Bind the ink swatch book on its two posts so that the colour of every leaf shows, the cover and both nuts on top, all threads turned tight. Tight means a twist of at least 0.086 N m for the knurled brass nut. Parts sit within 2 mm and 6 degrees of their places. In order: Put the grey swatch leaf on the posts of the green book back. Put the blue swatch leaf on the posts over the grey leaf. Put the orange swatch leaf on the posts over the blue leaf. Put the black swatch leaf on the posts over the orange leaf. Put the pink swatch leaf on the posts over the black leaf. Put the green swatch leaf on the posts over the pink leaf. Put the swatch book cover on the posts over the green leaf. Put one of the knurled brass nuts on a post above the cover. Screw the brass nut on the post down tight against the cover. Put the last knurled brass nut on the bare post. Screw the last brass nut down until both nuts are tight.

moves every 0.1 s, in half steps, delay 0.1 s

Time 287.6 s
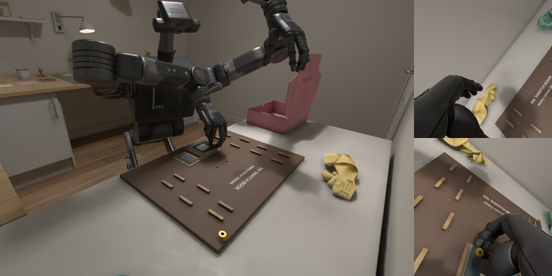C525 R511575415499600500577501436016t515531624i524561625m507563626r490543556l478542551e427513384 L555509412500600500453500588096t515512623i521394624m504394625r487393622l472396602e576499495

R498496501500464497500i500502500r500499504
Rr500498507l501498506
Rl501499503
Rt500499500r500500504
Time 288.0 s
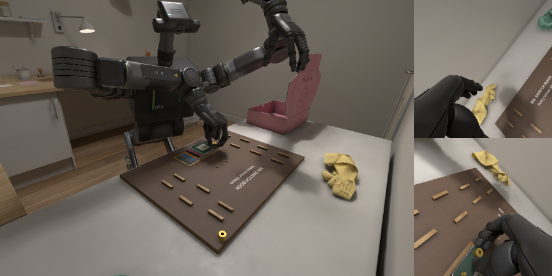C525 R511574415500600500589500455018t515531624i524563625m507564626r490541561l478540555e423514383 L555509412500600500453500588096t515512623i521394624m504394625r487393622l472396602e576499495

Rt500503500i499499500m499496499r500500504l500499504
R497500503t500505500i499497500m499494499
R495500504501502502500m500494500r500499502
Rt500504500i500497500m500496500
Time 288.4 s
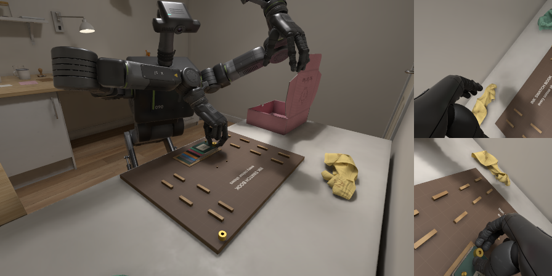C525 R511575415500600500589500454012t515533624i524561625m506560625r490541566l478539559e423514383 L555509412500600500453500588096t515512623i521394624m504394625r487393622l472396602e576499495

R498496501500508500500t500499500i500497501m500501500
R498498501499532498500i500497501
R498498501500556500500i500495500
R498498501500570500500t501505499i500498499m500497499e563476528
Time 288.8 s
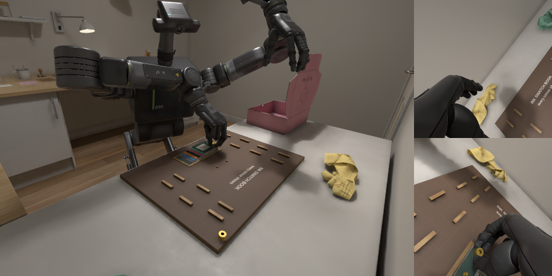C525 R511575415500600500581500441011t515533624i524558626m506560625r490540566l478539560e429513384 L555509412500600500453500588096t515512623i521394624m504394625r487393622l472396602e576499495

R498498501500576500500t501511497i499496498m500494498r500501498l501500498
R498498501498578501500r500500497
R498500501498578501500t502511497i499495498m500494498r500500497l501501497
R497498500500576500500t503513496i499495498m499492497r500500497e558494532
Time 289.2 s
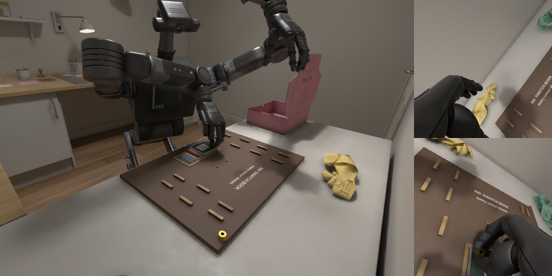C525 R511575415500600500537501407008t514535624i524556625m506560625r490540564l479539558e443510391 L555509413500600500453500588096t515512623i521394624m504394625r487393622l472396602e576499495

R497498500500570500500m499491496r500500497l501500497
R497498500500546500500t504513496r500500497l500500498
Rr500500497l500500498
Rt505514495r500501497l500500498
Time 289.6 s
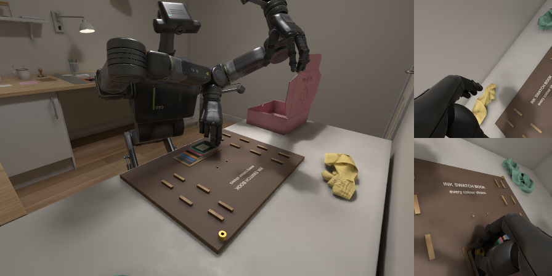C525 R512575415500600501497501400006t512536624i524555624m506559625r490540561l479540555e450509395 L556509412500600500453500588096t515512623i521394624m504394625r487393622l472396602e576499495

Rt506516494i498495498m500491496l500501498
Rt504513496m500493497
R497498500500498500500t501504499i500498499m500498499r500500501l500500501
R497498500500492500500t500499500i501500500m500501500
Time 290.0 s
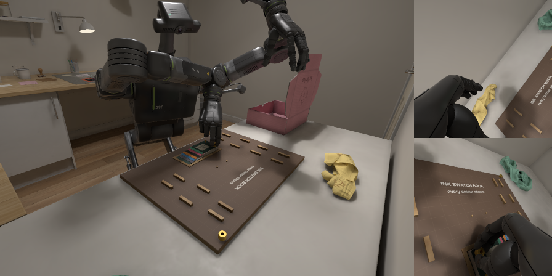C525 R512575415500600501497501400006t512536624i523555624m506559625r490541558l478541553e450509395 L555509413500600500453500588096t515512623i521394624m504394625r487393622l472396602e576499495

R496498498500474500500t500499500i500502500m500501500r500499501
R497498497500454500500t501498500i500503500m500502500
R499498498500432500500t500498500i500503500m500503500e447498472
R497498500500416500500t500497500i500503500
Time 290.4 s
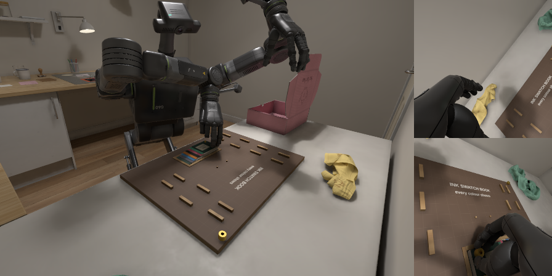C525 R511575415499600501521501402011t513533624i524558624m506561625r490540560l478540554e443509391 L555509412500600500453500588096t515512623i521394624m504394625r487393622l472396602e576499495

R496496501500408497500
R497500503502408499500e417522461
R500498500500418500500t501500500i500502500r500500501l500500501
R500496500499436498500t501500500r500500502l500500502
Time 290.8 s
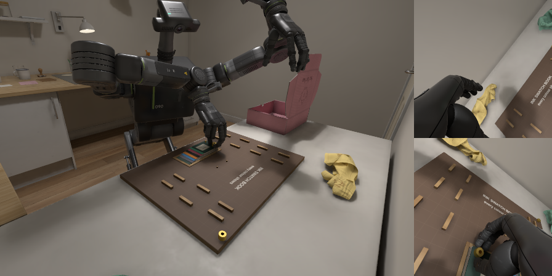C525 R511575415499600500577501436016t513531624i524560624m506563625r490540560l478540554e428513384 L555509412500600500453500588096t515512623i521394624m504394625r487393622l472396602e576499495

R498496501500464497500
Rt501500500i500501501r500500503
Ri500501501m500501500r500500503l500500502
R498498501500500500500t501499500r500501503
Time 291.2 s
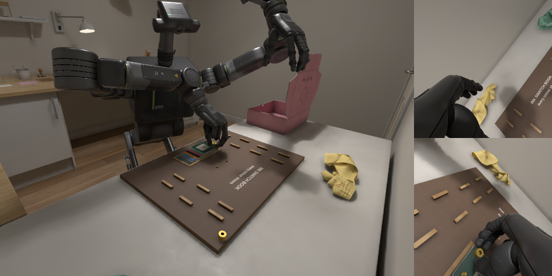C525 R511575415500600500589500454017t513531624i524562625m506563625r490540562l478540556e423515383 L555509413500600500453500588096t515512623i521394624m504394625r487393622l472396602e576499495

Rt501499500i500501500r500500502
Rr500500502l501500501
Rt501503500i500497500m500497500l501499502
R496498501t501505500i500495500m500495500
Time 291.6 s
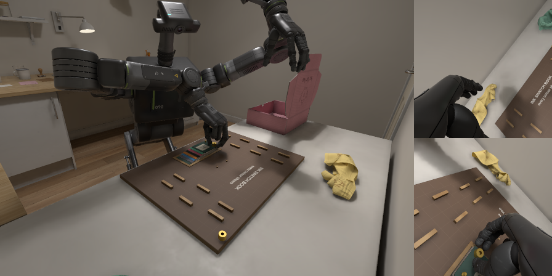C525 R511575415499600500589500455018t515530624i524563625m506563625r490540566l479540559e424515383 L555509412500600500453500588096t515512623i521394624m504394625r487393622l472396602e576499495

R494498502502502499500m500495500
Rt500504500i499494500m500495500
R496498501500508500500t500504500i500495500m500499500
R497498503500532500500t500502499i499498499m500498499
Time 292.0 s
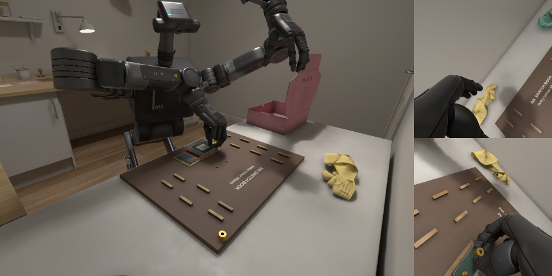C525 R511575415500600501588500452009t515534625i524558626m506559626r490540566l479539560e423515383 L555509412500600500453500588096t515512623i521394624m504394625r487393622l472396602e576499495

R498498501500556500500t501510496i499496497m500495497r500500498l500501498
R500498503500570500500t502514495i498494497m500493497r500500497l501500497e565478526
R498498501497576500500l501500497
R498496501497578500500r500500497l501500497
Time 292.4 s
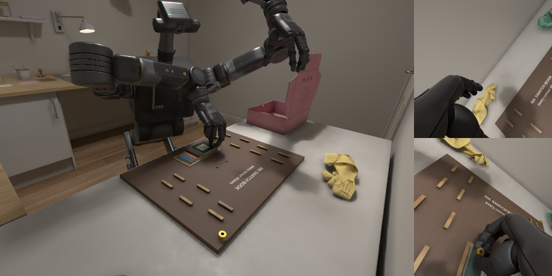C525 R511575415500600500556500417007t513536623i524557625m506559625r490540563l479539557e436511387 L555509413500600500453500588096t515512623i521394624m504394625r487393622l472396602e576499495

R500498500500576500500m499492496r500500497e565488534
R499498498500576500500t505513496l500500498
R497498500500572500500i499494498r500500497l500500498e555488537
R497496500500546500500t506515495m500491496l500500498
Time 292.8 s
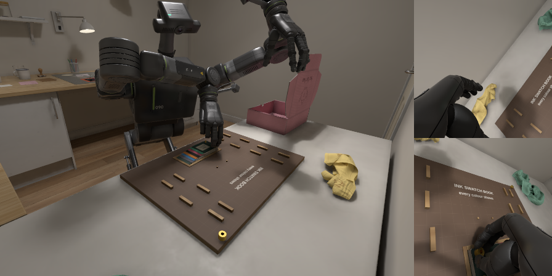C525 R511575415500600500505500400006t512536624i524556625m506559625r491540560l479539554e448509395 L556509412500600500453500588096t515512623i521394624m504394625r487393622l472396602e576499495

Rt507517494i498493498m500490496r500500497l500501498
Rt508519493i497493497m500489495r499501498l500501498
hold
Rt506514495i498494497m500492496r500501499
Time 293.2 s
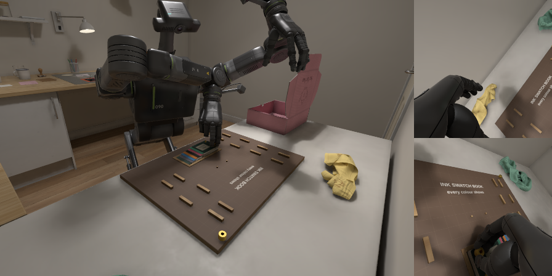C525 R511575415500600500497500400006t512536624i524556625m506558625r490540558l479540552e450508396 L555509412500600500453500588096t515512623i521394624m504394625r487393622l472396602e576499495

R496498501500498500500t502505499i500498500m500497499r501500500
R496498501500492500500t500499500i501500500m500501500r501499501l500500501
R497496500500474500500t500499500i500501500m500502500r500499501
R500496500500454500500t500499500i500501500m500502500
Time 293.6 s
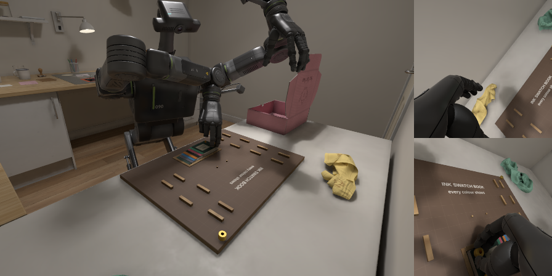C525 R511575415500600500505500400010t511534624i525558625m506560625r491540558l479540552e448508395 L555509412500600500453500588096t515512623i521394624m504394625r487393622l472396602e576499495

R499498498500432500500t500498500i500502500m500503500e446498470
R497498500502416499500t500497500i500503500m500503500
R497496500502406499500
R498496501499408498500e418520462
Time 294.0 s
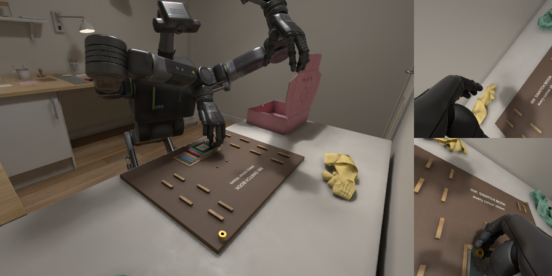C525 R511574415499600501559501419016t511531624i525560625m506563625r491540558l478540553e435509388 L555509412500600500453500588096t515512623i521394624m504394625r487393622l472396602e576499495

R498498501499420498500t502500500i500503500r500500502l500500502
R497498503502436499500t503500500r499501505l500500503
R498498501502464499500i499502500l500499503
Rr500500503l500500502
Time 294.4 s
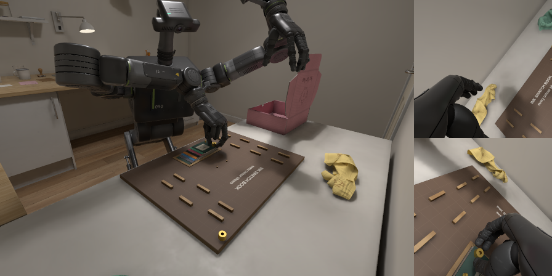C525 R511574415500600500589500454017t514531624i524563625m506563625r490540562l478540555e423513383 L555509412500600500453500588096t515512623i521394624m504394625r487393622l472396602e577499495

Rt501499500r500500502l500500502
Rr500500502
R496498501t501502500i500498500m500497500r500500503l501499503
Rt501504500i500496500m500495500r500500502
R494498502500502500500i500496500m500495500
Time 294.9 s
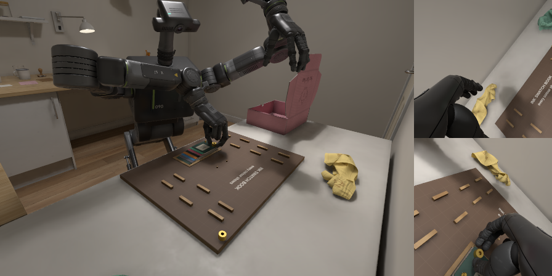C525 R511574415500600500589500454016t515531624i524562625m506562625r490540566l479539558e423513383 L555509413500600500453500588096t515512623i521394624m504394625r487393622l472396602e576499495

Rt500503500i500495500m500495500
R497498503500508500500t500503500i500495500m500497500
R497498503500530500500t500499500i500499500m500499499
R497498503500556500500t501508498i499497499m500496498r500500499l500500499e548478519
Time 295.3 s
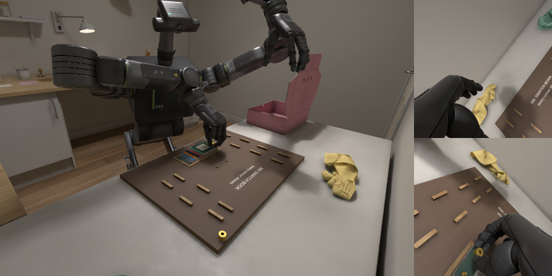C525 R511574415500600501586500450010t515533624i524558626m506558626r490540566l479539559e425513384 L555509412500600500453500588096t515512623i521394624m504394625r487393622l472396602e576499495

R500498503498572501500t502515495i498494497m499492496r500500497l500500497
R500498503498576501500t502518494i498492497m499490495l501500497
R498498501499576498500t502512496i499495498m499491496r500500497e571488534
R498498501499578498500t503512496r500500497l501501498
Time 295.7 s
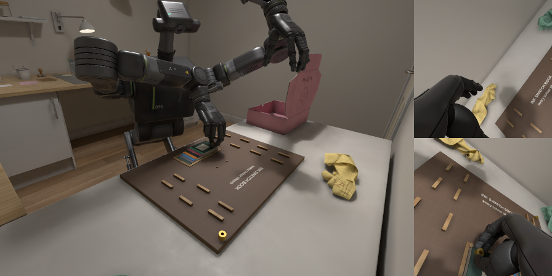C525 R511575415500600500551500414006t514536624i523557625m506558625r490540563l479539557e439508390 L555509413500600500453500588096t515512623i521394624m504394625r487393622l472396602e576499495

R500498500500578500500t504511496l500500498e564494535
R500498500500572500500r500500497l500500498
R497498500500544500500t507513496m500490496r500500497l500500498
R496498501500518500500t509515495i499496498m500489495l500501498
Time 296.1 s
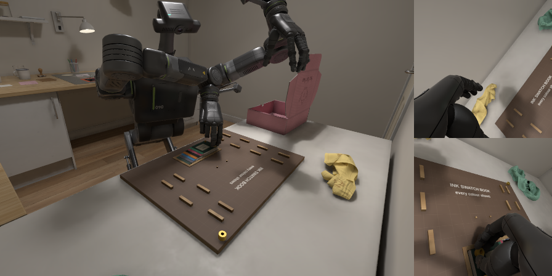C525 R512575415500600500500500400006t510536623i523555624m506559626r490540560l479539554e450508396 L556509412500600500453500588096t515512623i521394624m504394625r487393622l472396602e576499495

R496498501t510517494i499495498m500488494r500501497l500501498
hold
Rt508513496i499496499m500491496
Rt503504499i499499500m500497499r500500501
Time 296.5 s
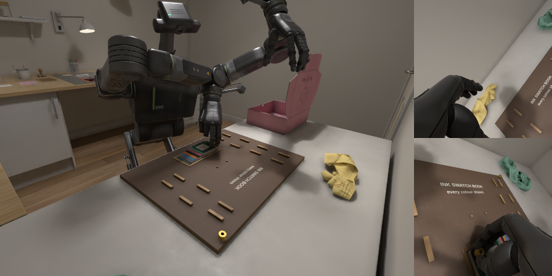C525 R511575415500600500497500400006t510536623i524555624m507559626r490541557l479540552e450508396 L555509412500600500453500588096t515512623i521394624m504394625r487393622l472396602e576499495

Rt500499500i500501500m499500500l500500501
Rt500498500i500502500m499501500r500499501
Rt501498500i500502500m500502500
Rt501498500i500502500m500502500
Rt501495501i500505500m500506500r500500501l500499501
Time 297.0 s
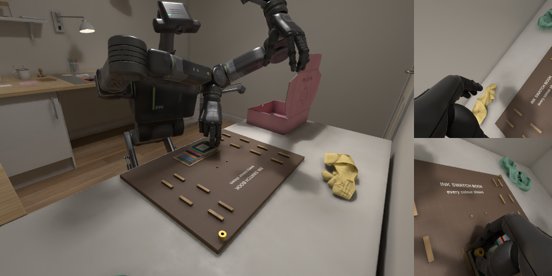C525 R511575415500600500497500400012t510533623i524558625m506562626r490540558l478540553e450508396 L555509412500600500453500588096t515512623i521394624m504394625r487393622l472396602e576499495

Rt503495501i500507500r500500503l500500502
Rt503496501r500499504l500500502
Rt503498500m500501499l501499505
R498496501t502499500r500500502
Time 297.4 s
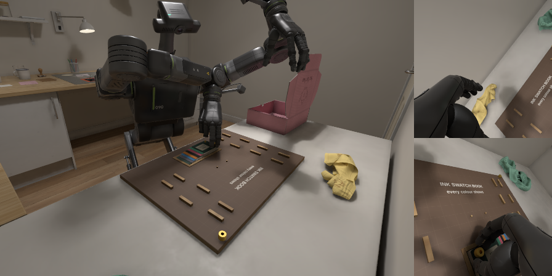C525 R511575415500600500497500400022t513529624i524565625m506566626r491539562l478540556e450508396 L555509412500600500453500588096t515512623i521394624m504394625r487393622l472396602e576499495

R498494501r500500502l501499504
R497492500
R497480497r500500502l500500501
R497470490e487472506
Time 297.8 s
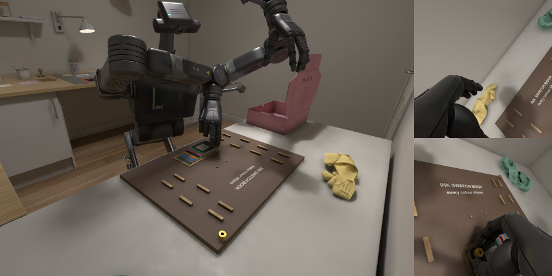C525 R511573415500600500497500400023t514528624i524565625m506566625r491539564l479539559e450507396 L555509412500600500453500588096t515512623i521394624m504394625r487393622l472396602e576499495

R499464459500502500500r500501501e474458506
R499462425500504500500e459470492
R498470399500504500500r499501501e456498477
R499478388500506500500e458510473
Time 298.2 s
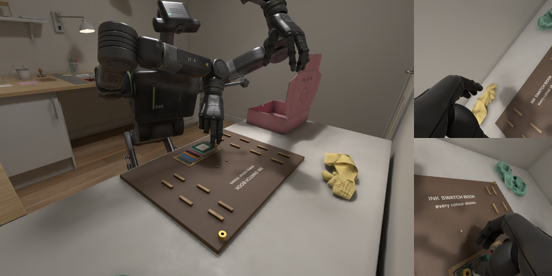C525 R512566401500600500495500400023t514528624i524565625m506566625r490540565l479539559e442502395 L555509413500600500453500588096t515512623i521394624m504394625r487393622l472396602e576499495

R498486386500506500500e468512478
R498492386499508498500e473520478
R498496389499508498500e483528477
R498498386499506498500
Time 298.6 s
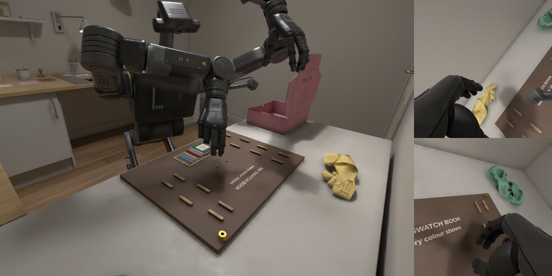C525 R512565377500600501489501401023t514528624i524565625m506566625r490540566l479539560e436506390 L555509412500600500453500588096t515512623i521394624m504394625r487393622l472396602e576499495

R498496386499506498500
R498502389499508498500
R499506388497508500500
R501510387497506500500e523530499
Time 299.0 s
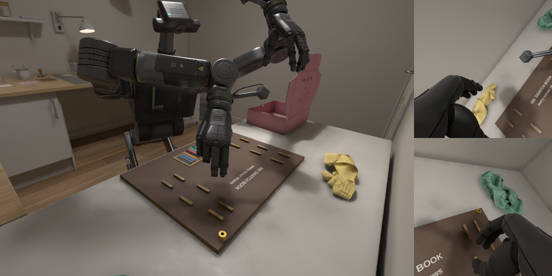C525 R512565352500600501484500401023t514528624i524565625m506566625r490540566l479539560e437512387 L555509412500600500453500588096t515512623i521394624m504394625r487393622l472396602e576499495

R500516389499506498500e534532503
R501520394499506498500
R499526409499506498500
R500528429
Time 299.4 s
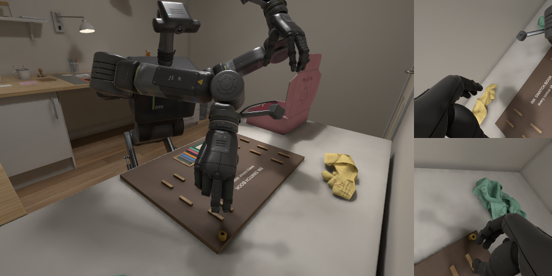C525 R512570329500600501480501402023t514528624i524565625m506566625r490540566l479539560e445520388 L555509412500600500453500588096t515512623i521394624m504394625r487393622l472396602e576499495

R501526457497502500500
R501522483
R500512497
hold
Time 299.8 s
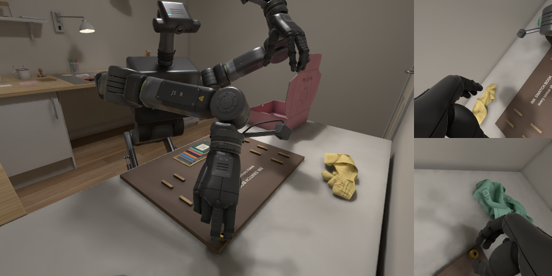C525 R512575323499600500479500402023t514528624i524565625m506566625r490540566l479539560e449525390 L555509412500600500453500588096t515512623i521394624m504394625r487393622l472396602e576499495

hold
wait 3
R498498504
hold
hold
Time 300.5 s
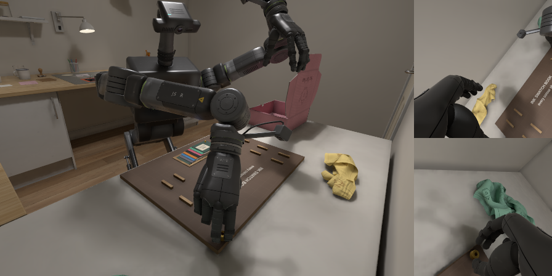C525 R513575323500600500479500402023t514528624i524565625m506566625r490540566l479539560e449525390 L555509412500600500453500588096t515512623i521394624m504394625r487393622l472396602e576499495

hold
R497500503
R497504503502500499500
R496508501
R496508501
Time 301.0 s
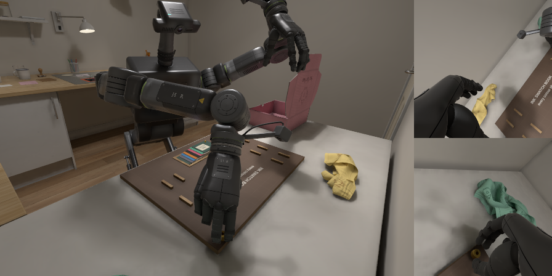C525 R513576323500600500479500402023t514528624i524565625m506566625r490540566l479539560e449525389 L555509412500600500453500588096t515512623i521394624m504394625r487393622l472396602e576499495

R496508501
R497508503
R497508503
R497508503
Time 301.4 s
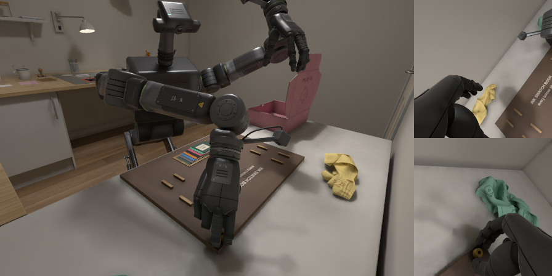C525 R513578323500600500479500402023t514528624i524565625m506566625r490540566l479539560e449527389 L555509412500600500453500588096t515512623i521394624m504394625r487393622l472396602e576499495

R496504501
hold
Rt501500500
hold
hold
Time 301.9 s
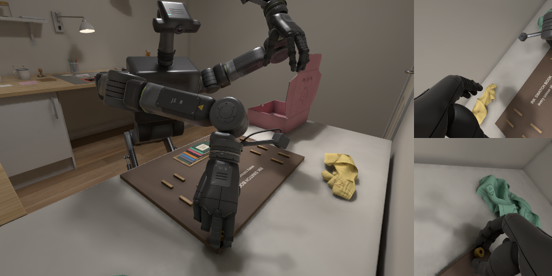C525 R512579323500600500479500402023t515528624i524565625m506566625r490540566l479539560e449527389 L555509412500600500453500588096t515512623i521394624m504394625r487393622l472396602e576499495

Rt500504500i499497500m500496500
hold
Rt500504500m500496500
Rt500504500i500497500m500496500
Rt500503500m500496500
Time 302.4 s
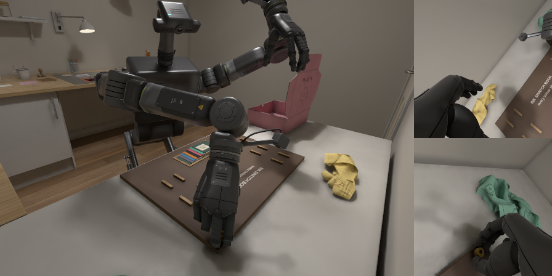C525 R512579323500600500479500402015t515532624i523562625m506562625r490540566l479539560e449527389 L555509412500600500453500588096t515512623i521394624m504394625r487393622l472396602e576499495

Rt500504500i500497500m500496500
Rt500504500i500497500m500495500
Rt500499500i500497501m500498500
Rt500499500i500497501m500501500
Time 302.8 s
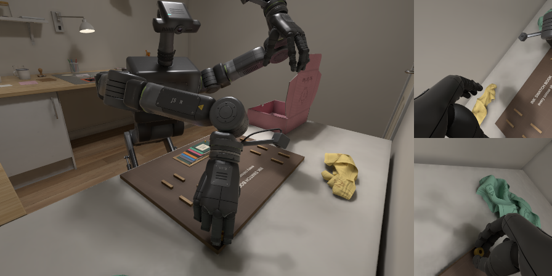C525 R512579323500600500479500402010t515534625i524559625m506558626r490540566l479539560e449527389 L555509413500600500453500588096t515512623i521394624m504394625r487393622l472396602e576499495

R498500501i500495500
Ri500493500
Rt500505499i500498499m500497499
Rt501510497i499497498m500495498r500500498l500501498
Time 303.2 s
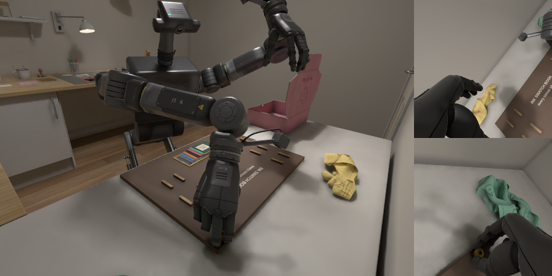C525 R512579323500600500479500402010t515533625i524555627m506559625r490540566l479539560e449527389 L555509412500600500453500588096t515512623i521394624m504394625r487393622l472396602e576499495

Rt502514496i498496497m500493498r500500497l501500497
Rt501512496i498494497m500495498l501500497
Rr500500497l501501497
R495490504m500495498r500500497l501500497
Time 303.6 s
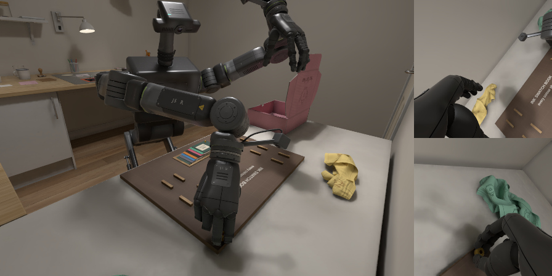C525 R513579323500600500479500402007t515536624i523557625m506558625r490540563l479539556e449527389 L555509412500600500453500588096t515512623i521394624m504394625r487393622l472396602e576499495

R495476504t501510497l500500498
R495462515499490498500t501508498r500501497l500500498
R494458536499470498500t501507498i499495499m500496498l500500498e443458480
R492460552500452500500r500501497l500501498e421456475
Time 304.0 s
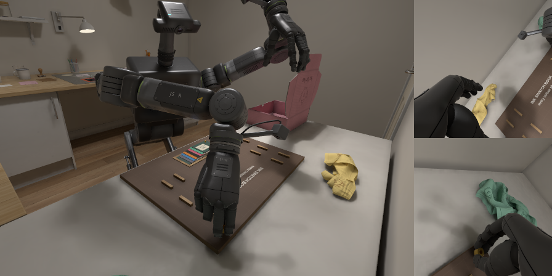C525 R512573327500600500489500401007t515535624i523556625m506558625r490541559l479540553e442521387 L556509412500600500453500588096t515512623i521394624m504394625r487393622l472396602e576499495

R491468560500438500500t501509498m500496498l500501498e414466476
R492476567502424499500t501510497i499495498m500495498r500501498e408480476
R493482566503420500500t501511497i499494498l500501499
R492484565503420500500r500501499l500501499
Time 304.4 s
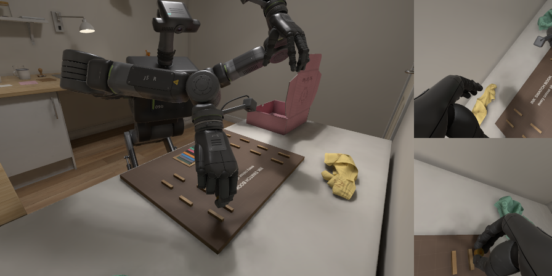C525 R511568340500600500539500408007t515535624i523556626m506558625r490542557l478541551e423516382 L555509412500600500453500588096t515512623i521394624m504394625r487393622l472396602e577499495

R493488563502420499500r500501499
R493490563500418500500e447518490
R493490563500416500500e457522492
R495490562502418499500e472528492
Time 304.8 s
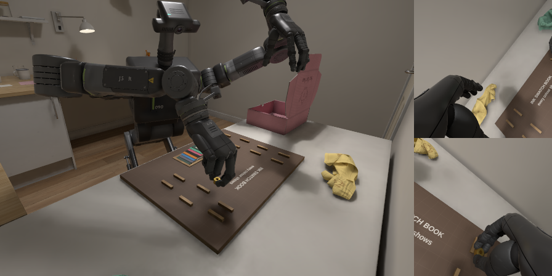C525 R510566354499600500584500446007t515535624i524556626m507558625r490542556l478542551e411519380 L555509412500600500453500588096t515512623i521394624m504394625r487393622l472396602e576499495

R494494561502418499500e485534492
R495496559502420499500
R494496561503418500500
R495496562501418502500
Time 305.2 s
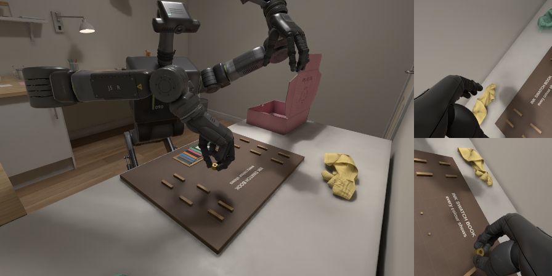C525 R509565366500600500600500503007t515535624i524556626m507558625r490542556l478542551e409526378 L555509412500600500453500588096t515512623i521394624m504394625r487393622l472396602e576499495

R495496562500418500500
R495496562500418500500e540520500
R495498562501418502500e548514504
R494498561500420500500e554512504
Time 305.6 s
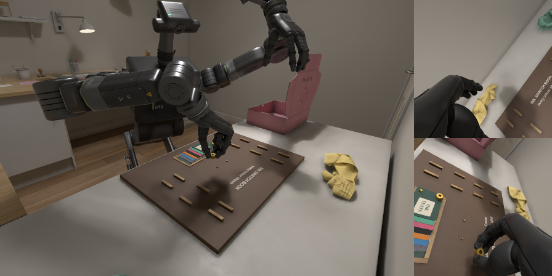C525 R508564380499600500581501559007t515535624i524556626m507558625r490542556l478542551e417531378 L555509412500600500453500588096t515512623i521394624m504394625r487393622l472396602e576499495

R494500561500420500500e559514508
R494500561500418500500e564510511
R494500561501418502500e567504514
R494502561501420502500t501510497i499495498r499501500e567504517
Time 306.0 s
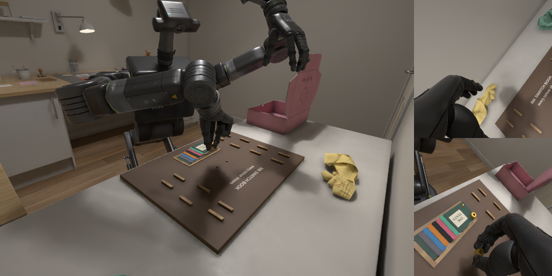C525 R507565392500600500533500595007t515535624i524556626m507558625r490542556l478542551e429532380 L555509412500600500453500588096t515512623i521394624m504394625r487393622l472396602e576499495

R494500561500420500500t501511497e565502521
R494500561500420500500t501507498i499496498m499496498e563488525
R493504563500420500500e559474526
R493506563500420500500e556462529
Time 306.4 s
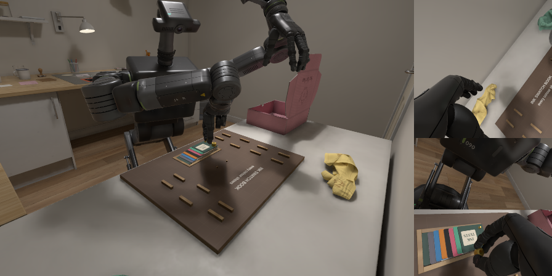C525 R506565405500600500474500597007t515535624i524556625m506557625r489543556l478542551e441530385 L555509413500600500453500588096t515512623i521394624m504394625r487393622l472396602e576499495

R493508563500420500500i499496499e554460533
R492508562500422500500t501509497m500496498e551464535
R492512559500430500500t501508498e547472534
R494516552500442500500t501508497i499495498e539488527
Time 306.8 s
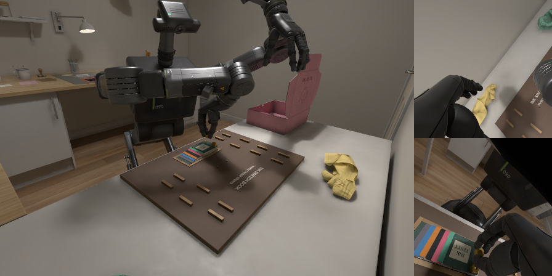C525 R505568418500600499426500567007t516535624i524557626m506557625r489543556l478542551e451522392 L555509413500600500453500588096t515512623i521394624m504394625r487393622l472396602e576499495

R496518535500464500500t500509497i499494498m500495498
R495518522500482500500t500508497i499495498m500496498
R495510510t500507498i499496499m500496499
hold
